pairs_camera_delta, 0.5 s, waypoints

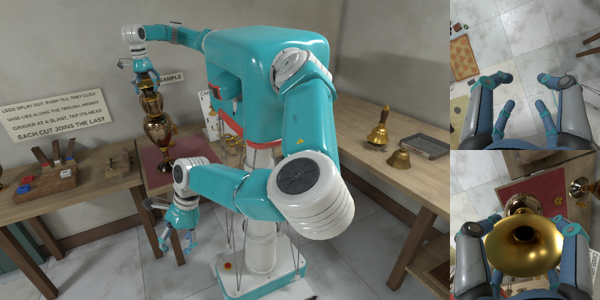R -330 -270 1071, 10 83 55, 64 -47 61, 90, tips 0 -55 122, 47 0 121, 0 49 122, -47 0 121. L -124 238 645, -24 88 41, -73 -44 52, 56, tips 0 35 123, 34 0 123, 0 -34 123, -34 0 123. Base. Camera 735, -9 -84 -53

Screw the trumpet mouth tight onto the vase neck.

R: position x=+0 y=+0 z=+2 rotation rx=+1.4 ry=+20.3 rz=+13.4 grip=-15 thumb thumb_x=+0 thumb_y=+27 thumb_z=-2 index index_x=-38 index_y=-11 index_z=-8 middle middle_x=+0 middle_y=-33 middle_z=-5 ring ring_x=+38 ring_y=-11 ring_z=-8 | L: position x=+0 y=+0 z=+0 grip=+1 thumb thumb_x=+0 thumb_y=+0 thumb_z=+0 index index_x=+0 index_y=+0 index_z=+0 middle middle_x=+0 middle_y=+0 middle_z=+0 ring ring_x=+0 ring_y=+0 ring_z=+0
